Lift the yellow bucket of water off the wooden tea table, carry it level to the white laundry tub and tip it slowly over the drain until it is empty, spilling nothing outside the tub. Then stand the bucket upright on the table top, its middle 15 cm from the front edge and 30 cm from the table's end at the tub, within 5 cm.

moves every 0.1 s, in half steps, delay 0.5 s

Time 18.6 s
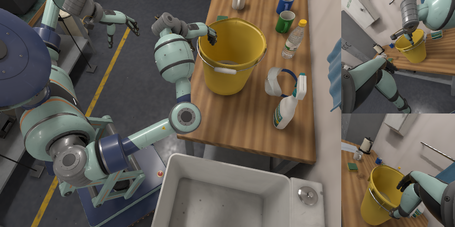C560 R517665421524597509590474535060t515509624i521584626m504584625r488585622e493654330 L440651421500600501414500449096t515512623i521394624m504394625r487393622e370623473

R504558500t500504500i500495500m500495500r500495500
R508558503t500504500i500495500m500495500r500495500e496530502
R510556503t500504500i500494500m500495500r500495500
R512548503t500504500i500494500m500495500r500495500
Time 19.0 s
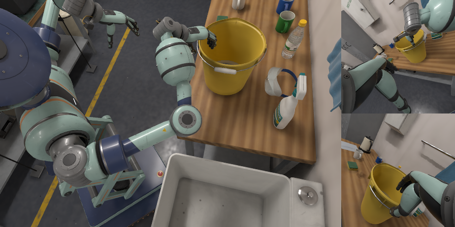C560 R518671420524597509590474535050t515514624i521579626m504579625r488579622e494658328 L440651421500600501414500449096t515512623i521394624m504394625r487393622e370623473

R510544503t500504500i500494500m500495500r500495500
R506534503t500504500i500494500m500495500r500495500
R504528500t500505500i500494500m500495500r500495500
R500516500t500505500i500494500m500495500r500495500
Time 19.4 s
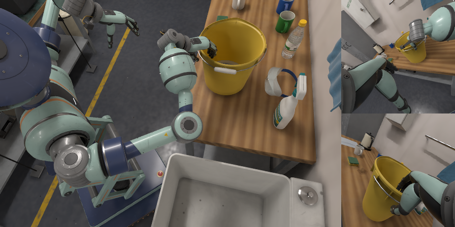C560 R521683421524597509590474535039t515519624i521572626m504572625r488573622e494664327 L440651421500600501414500449096t515512623i521394624m504394625r487393622e370623473

R500508498t500505500i500494500m500495500r500495500
R498502498t500505500i500494500m500495500r500495500
Rt500505500i500494500m500495500r500495500
Rt500505500i500494500m500495500r500495500
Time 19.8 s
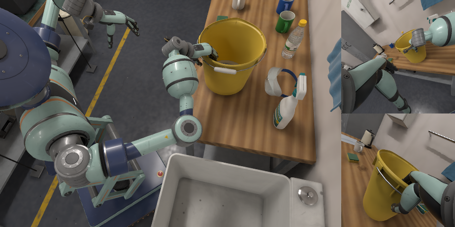C560 R523692422524597509590474535027t515524625i521565626m504566625r488567622e494668326 L440651421500600501414500449096t515512623i521394624m504394625r487393622e370623473

Rt499505500i500493500m500495500r500495500
R496498498t499505500m500495500r500495500
Rt500500499i500496499m500494500r500494500
Rt501508498i500494498m500498499r500497499
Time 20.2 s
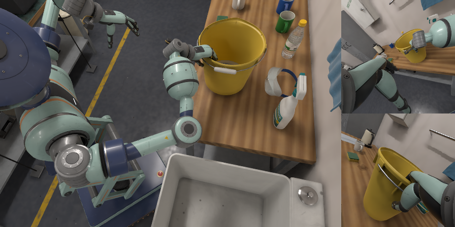C560 R523693422524597509590474535014t516530625i521558626m504560626r488560622e493669326 L440651421500600501414500449096t515512623i521394624m504394625r487393622e370623473

Rt502521492i499488495m500496497r500495498
Rt504533486i498483492m500494495r501494497
Rt504535483i498482490m500493495
Ri498481490m501493496r501493497
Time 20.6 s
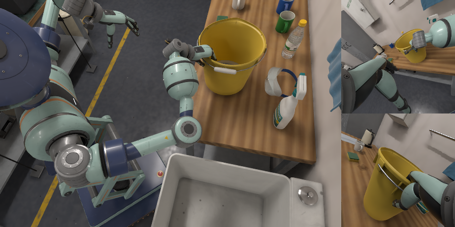C560 R523693422524597509590474535005t515532625i521551626m504553626r487555623e493669326 L440651421500600501414500449096t515512623i521394624m504394625r487393622e370623473

hold
Rt505533484
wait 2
R498496498502502498500
R498496498503502494500
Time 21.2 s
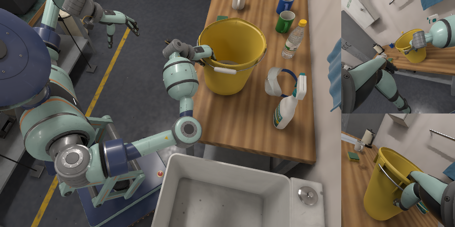C560 R523693422524597509590474535000t514535624i520549625m504552624r487555622e493669326 L440651421500600501414500449096t515512623i521394624m504394625r487393622e370623473

R496498496505502487500
R495496494508502481500
R495488494510502475500e500506498
R496480496510500475500e502500496
R496464496508500481500
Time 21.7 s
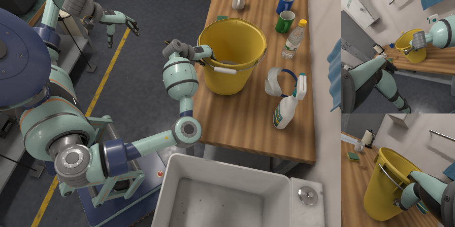C560 R523693422526596510589472535000t515535624i520549625m505552624r487555622e493670325 L440651421500600501414500449096t515512623i521394624m504394625r487393622e370623473

R494448497507502487500t505535483i499482491m500495497
R492440499505502489500i499484492m500497498
R490444499i499486493m499499500r501497499
R492450497
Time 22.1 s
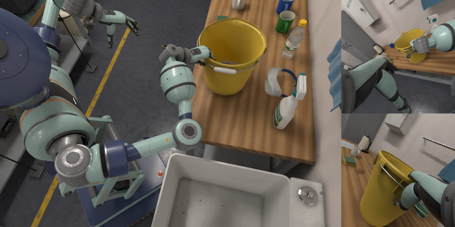C560 R523693422539591515585459533000t514535624i520548625m505551624r487555622e494671323 L440651421500600501414500449096t515512623i521394624m504394625r487393622e370623473

R494464497505500489500
R496478496
hold
R494488497505500487500
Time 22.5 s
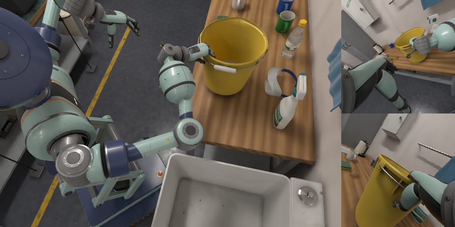C560 R523686422542589516583455532002t515531625i520546624m505549622r487552621e494668324 L440651421500600501414500449096t515512623i521394624m504394625r487393622e370623473

hold
R494488497505500487500
R493488495505500487500t505539482i498487494
hold
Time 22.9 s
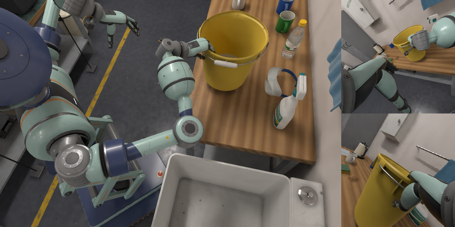C560 R523681422542589516583455532002t515531625i521546624m504549623r488552622e495666324 L440651421500600501414500449096t515512623i521394624m504394625r487393622e370623473

hold
hold
hold
hold
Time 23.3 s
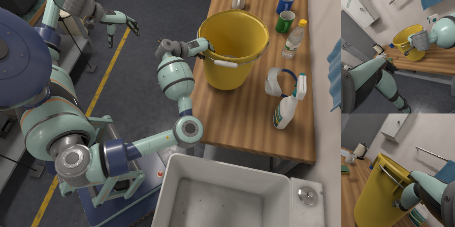C560 R523681422544588517582453532002t515530625i521546624m504549623r488552622e495666324 L440651421500600501414500449096t515512623i521394624m504394625r487393622e370623473

R492486497
hold
R492486499505500489500
hold
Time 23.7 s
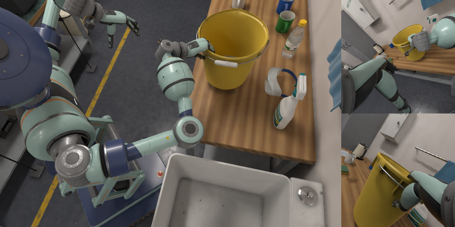C560 R523681422545588517582452532002t515530625i522546624m504549623r488553622e495666324 L440651421500600501414500449096t515512623i521394624m504394625r487393622e370623473

R494490497m501500500
R495488492
R495486486505502489500
R494478474505506491500e503494494
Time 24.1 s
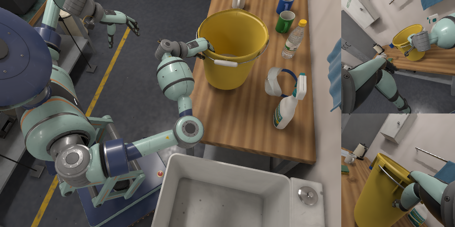C560 R523681422545588517582452532002t515530625i522546624m504549623r488553622e495666324 L440651421500600501414500449096t515512623i521394624m504394625r487393622e370623473

R492474463505508491500
R491468447505512491500
R492464432505516491500
R489462421503518492500
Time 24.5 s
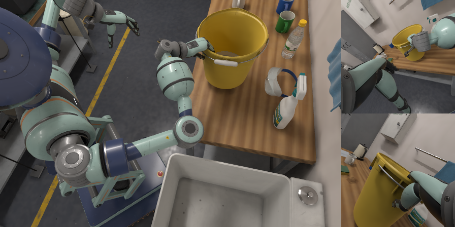C560 R523680421545588517582452531003t515530625i522546624m505550623r488553622e495666324 L440651421500600501414500449096t515512623i521394624m504394625r487393622e370623473

R488462413503522494500e509488469
R484466411503524494500
R481470409503524494500
R478476416501524494500e511452463
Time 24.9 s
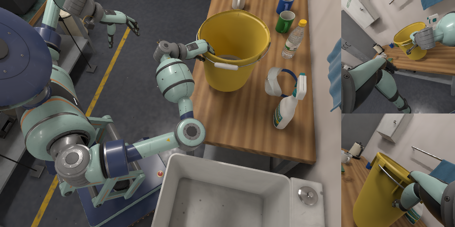C560 R522676411546588514584452524003t515530625i522546624m505550624r488553622e497665319 L440651421500600501414500449096t515512623i521394624m504394625r487393622e370623473

R479482426501524494500e510396459 Le510514503
R480484432499522494500t505540481i497488494m500495497e502372460
R479484428502524496500t505539483i497484492r500495498e491372465
R474490418502528496500e481378468
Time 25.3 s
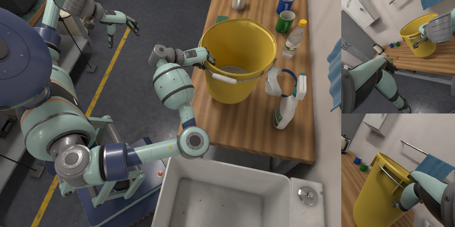C560 R521672396546588509587453513003t515530625i522546624m505550624r488553622e499663310 L440651421500600501414500449096t515512623i521394624m504394625r487393622e370623473

R473488410499532494500e473386474
R473486408499536492500e466394485
R471484410499538492500i498486492m500498498e463406493
R470486414499538492500e463418495
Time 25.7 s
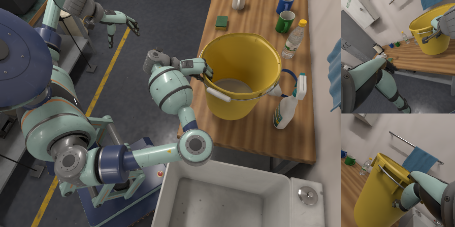C560 R518670381546589502589454499002t515530625i522546624m505549623r488553622e500640301 L440651421500600501414500449096t515512623i521394624m504394625r487393622e370623473

R468486421497536492500e466432501
R469486425497536492500e466442505
R469486427495536490500t504541482i498487494m500499500e471448507
R471488428495536490500e475458508
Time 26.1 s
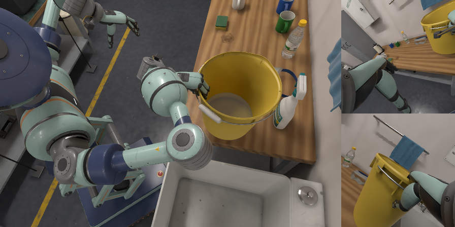C560 R513670362543590493587456478002t514529625i520545624m505548622r487552622e493618294 L440651421500600501414500449096t515512623i521394624m504394625r487393622e370623473

R469488431495534490500e473460511
R470488433495534492500t505541481i498485492e469458513
R472488436493534495500e465456517
R474486438493532493500e462456522
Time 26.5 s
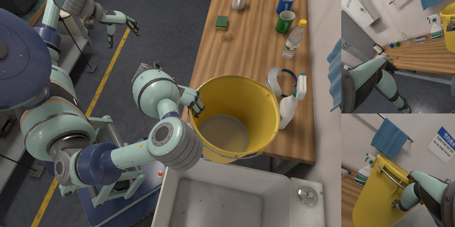C560 R508670346539590484580458457003t515529625i521544623m504548622r487551621e486605290 L440651421500600501414500449096t515512623i521394624m504394625r487393622e370623473

R475488446493528493500i498488494e464462527
R478488458493524493500e478476526
R485488471493518493500e494492525
R490490483491510495500e504502524
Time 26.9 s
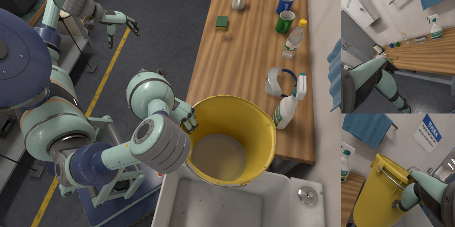C560 R503670331534591476567458439003t514528625i521544623m504548622r487552621e479596287 L440651421500600501414500449096t515512623i521394624m504394625r487393622e370623473

R493490491491504495500e507504528
Re507504529
R494488499489500495500
R494490499487500495500
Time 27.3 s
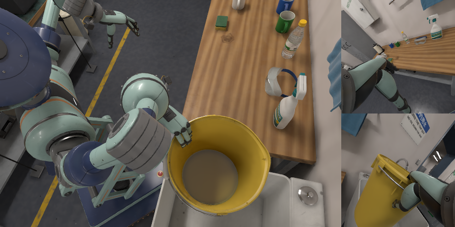C560 R499670321529591470554459427003t514529625i521545624m504548622r487551621e473590286 L440651421500600501414500449096t515512623i521394624m504394625r487393622e370623473

R494490501487500495500
hold
R494490501489500495500
R494488501i498487493m500499500
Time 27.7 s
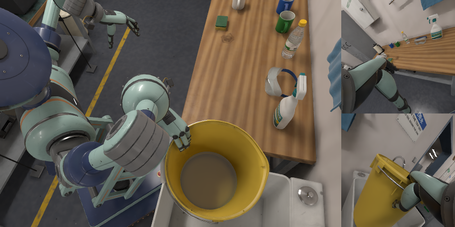C560 R498670319527591468552458426003t514529625i521545624m504548622r487552621e473590285 L440651421500600501414500449096t515512623i521394624m504394625r487393622e370623473

R492484501493500495500
R490478505498502498500
R489472507500502500500e500498498
R489464511504504504500e497496490
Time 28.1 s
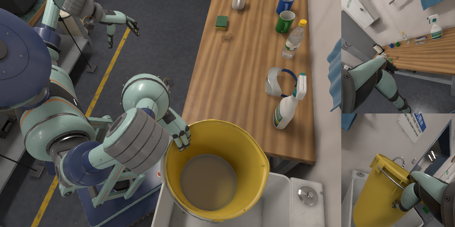C560 R498670319526590466553457427003t514529625i521545624m504548623r487552622e473590286 L440651421500600501414500449096t515512623i521394624m504394625r487393622e370623473

R487456513507504505500e497494486
R489450515509506507500e497490486
R489450515511506509500e499494484
R493452515515508509500e500498484
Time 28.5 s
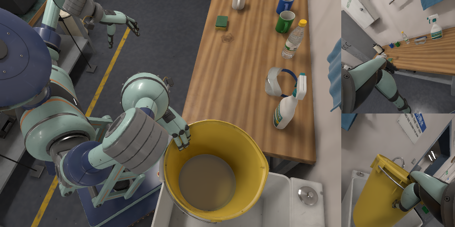C560 R498668319524591467553459426003t514529625i520544623m504548623r487552621e472590284 L440651421500600501414500449096t515512623i521394624m504394625r487393622e370623473

R497454512515508509500e502502484 L496498498
R501458508515508509500e505504486
R503460506515508509500e507506487
R504464504515508509500e507506487
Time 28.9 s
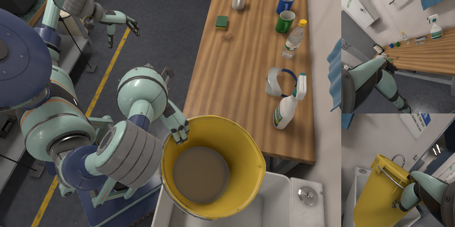C560 R496661322516596476553471420003t514529625i520545623m504548623r487552621e469589277 L440651421500600501414500449096t515512623i521394624m504394625r487393622e370623473

R506466501515508509500e509508489
R508470499517510508500e511512487
R510472497517510508500e513514487
R513474493517510508500i499485492r501494498e513518487
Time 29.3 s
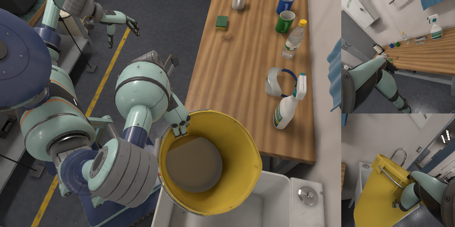C560 R496654325505599491551490414002t515530625i520545623m504549623r487552622e468591269 L440651421500600501414500449096t515512623i521394624m504394625r487393622e370623473

R515476491517508506500e511518485
R515480489519510506500e510520483
R515480487519510508500i498483491m500496497r501492496e516526482
R514482483521510508500t504535484i498481491
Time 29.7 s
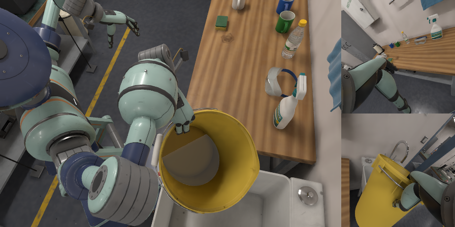C560 R498649326496600507545508411002t514531625i520546624m504549624r487553622e469594263 L440651421500600501414500449096t515512623i521394624m504394625r487393622e370623473

R516486480521510508500
R518490478521512506500
R520492476521512506500
R518494474523510508500e520546478
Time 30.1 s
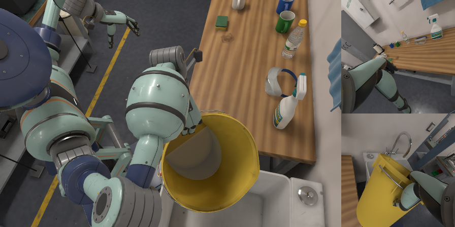C560 R502646325491597523538525411000t514534624i520548625m504551624r487553623e470600255 L440651421500600501414500449096t515512623i521394624m504394625r487393622e370623473

R516494474523510508500i497479489m501494497e522554478
R514496473523510508500e518550480
R514498475525510508500e508540479
R512498475525508508500e502534480
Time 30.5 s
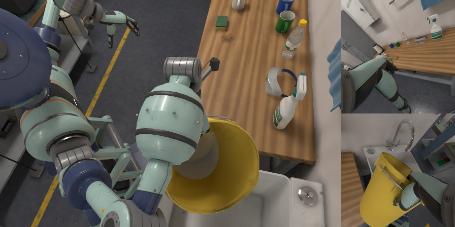C560 R506645322487591540529542414000t514535624i521549625m504551624r487553622e471608248 L440651421500600501414500449096t515512623i521394624m504394625r487393622e370623473

R512500475525508506500t504531485i497476488e500534482
R510500475525508506500e502540484
R510500475523508506500
R508502477520508504500
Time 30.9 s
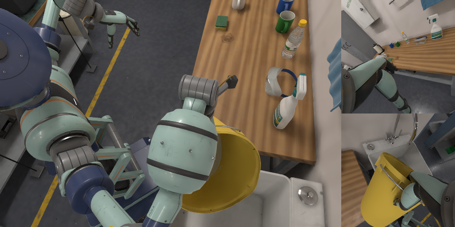C560 R510646317486581556521558421000t514536624i521550626m504551624r487553622e472620240 L440651421500600501414500449096t515512623i521394624m504394625r487393622e370623473

R504500482518506504500
R500498484516504504500
R499496486512504503500
R499496490510502501500
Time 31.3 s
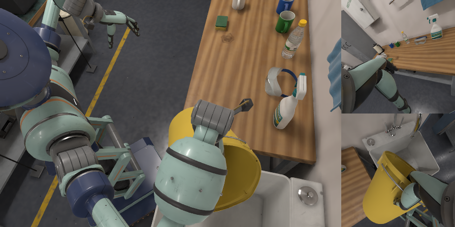C560 R514647312487568572513573433000t514537624i521550626m504552624r486554623e471630233 L440651421500600501414500449096t515512623i521394624m504394625r487393622e370623473

R499494494508502501500
hold
R494492497
Rt503530486i497475487m500492496r502491496
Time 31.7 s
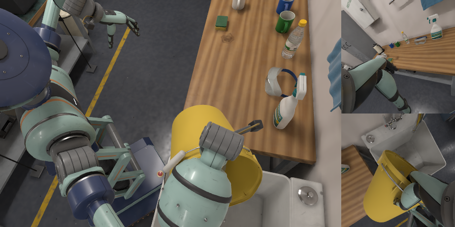C560 R516649310488561578509579440000t515537623i521551626m504552624r487553622e469636230 L440651421500600501414500449096t515512623i521394624m504394625r487393622e370623473

hold
R494492497504500502500
hold
hold
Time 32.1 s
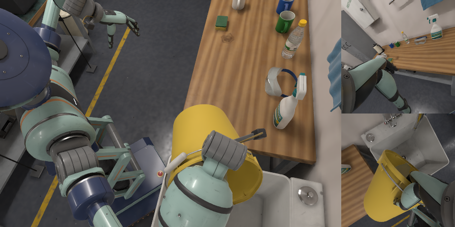C560 R517649309489559580508581442000t515537623i521551626m504552624r487554622e469637229 L440651421500600501414500449096t515512623i521394624m504394625r487393622e370623473

R497496490506500501500
R500500484508500501500
R502504480510500501500
R504504478510500501500
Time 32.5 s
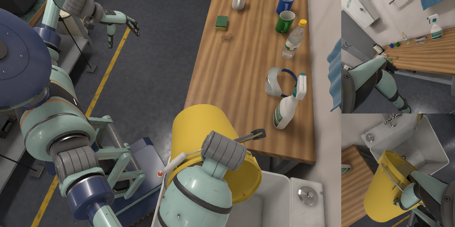C560 R516649309489558581508581442000t514537623i521551626m503552624r487553622e469638229 L440651421500600501414500449096t515512623i521394624m504394625r487393622e370623473

R504504478508500501500t503529487i497474486
R504504480508500501500
R504504482508498501500
R506504481508500503500
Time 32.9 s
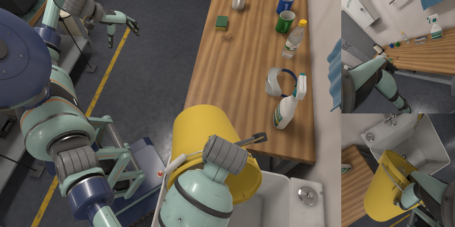C560 R517650308489556582508583444000t514537623i521551626m503552624r487553622e468641228 L440651421500600501414500449096t515512623i521394624m504394625r487393622e370623473

R504504482508500501500
R500502484508500501500
R499500486508500501500
R497498488508500501500
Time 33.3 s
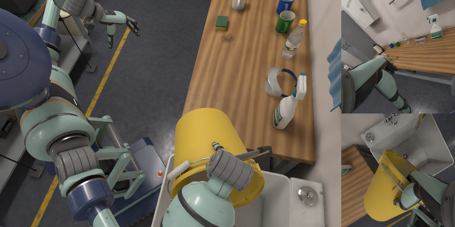C560 R519652304489552584508585448000t514537624i521551626m503552624r487553622e466645226 L440651421500600501414500449096t515512623i521394624m504394625r487393622e370623473

R495498488508500501500
R495500486508500501500
R497500486508500501500
R497500488508500501500t502528487i497474485m501492495
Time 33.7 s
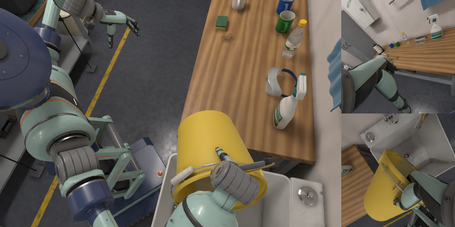C560 R521655300488549587507587452000t514536624i521551626m503552624r487553622e465648225 L440651421500600501414500449096t515512623i521394624m504394625r487393622e370623473

R495498488508500501500
R495498488508500501500
R495498488508500501500
R495498488508500501500
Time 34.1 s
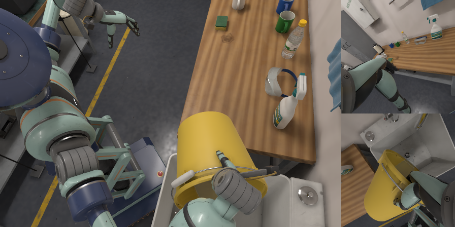C560 R521656299488546588507589455000t514536624i521551626m503552624r487553622e464650224 L440651421500600501414500449096t515512623i521394624m504394625r487393622e370623473

R495498488508498501500
R497498488508498503500
R497498488508500503500
R495498488508500501500
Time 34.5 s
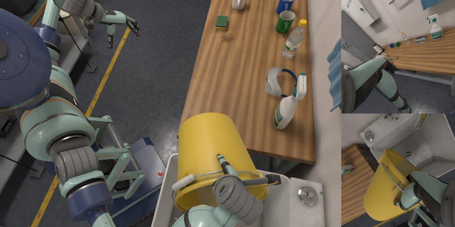C560 R522657297488542590507591458000t514536624i521550625m503552624r487553622e462653223 L440651421500600501414500449096t515512623i521394624m504394625r487393622e370623473

R495496488508500501500
R495496488
R497496488506500501500
R497498488508500501500t503528488i497474485
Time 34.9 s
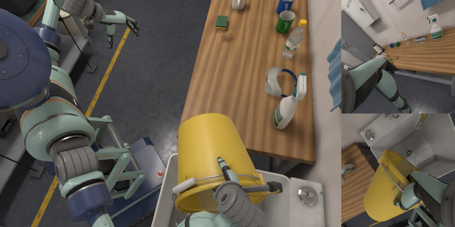C560 R522657295487539591506592462000t514536624i521550625m503551624r487553622e461655222 L440651421500600501414500449096t515512623i521394624m504394625r487393622e370623473

R497496488508500501500
R497496488506500501500
R497496488506500501500
R495496488508500501500
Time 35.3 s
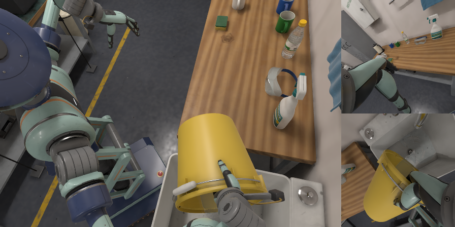C560 R522658293487535593506594465000t514536624i521550625m503551624r487553622e460657221 L440651421500600501414500449096t515512623i521394624m504394625r487393622e370623473

R495494488
R497494488506500501500
R497494488508498501500
R497496488508498501500
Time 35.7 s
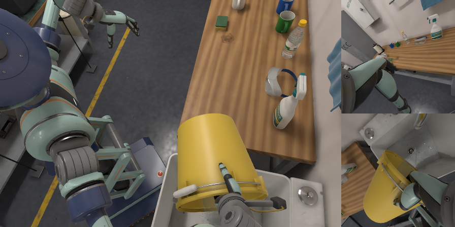C560 R522658291487532594505595469000t514536624i521550625m503551624r487553622e459659221 L440651421500600501414500449096t515512623i521394624m504394625r487393622e370623473

R497494486508500501500i497473484
R497494486506500501500
R497494484506500501500
R497494484508500501500
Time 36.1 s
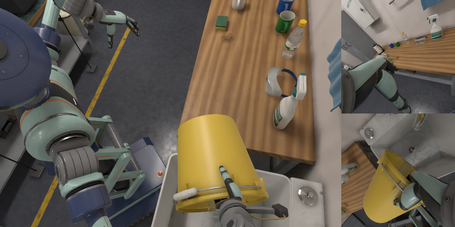C560 R523657289487528595505596472000t514536624i521550625m503551623r487553622e458660220 L440651421500600501414500449096t515512623i521394624m504394625r487393622e370623473

R497494484510500501500
R499492484510500501500
R498492482510500501500t503527488
R498494480510500501500
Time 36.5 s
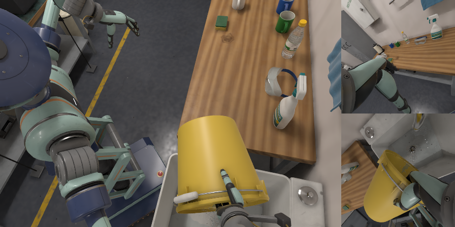C560 R523657286487524596505597476000t514536624i521549625m503551623r487553622e457661220 L440651421500600501414500449096t515512623i521394624m504394625r487393622e370623473

R496494482510500501500
R496494482510498501500
R498494482510498501500
R498496482510500501500
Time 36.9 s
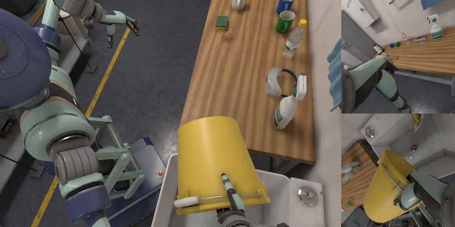C560 R523656283487519597504598482000t514536624i521550625m503551623r487552622e456663220 L440651421500600501414500449096t515512623i521394624m504394625r487393622e370623473

hold
R496496496504500502500
hold
hold
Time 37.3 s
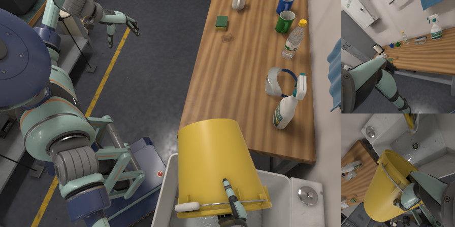C560 R523655279486513598504599487000t514535624i521549625m503551623r487552622e455664219 L440651421500600501414500449096t515512623i521394624m504394625r487393622e370623473

hold
hold
hold
R496498500t503528489i497472484
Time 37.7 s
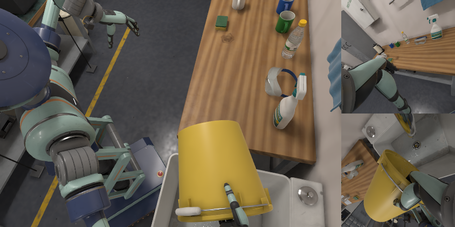C560 R524655277487510599503599490000t514535624i521549625m503551623r487552622e455665219 L440651421500600501414500449096t515512623i521394624m504394625r487393622e370623473

hold
hold
hold
hold
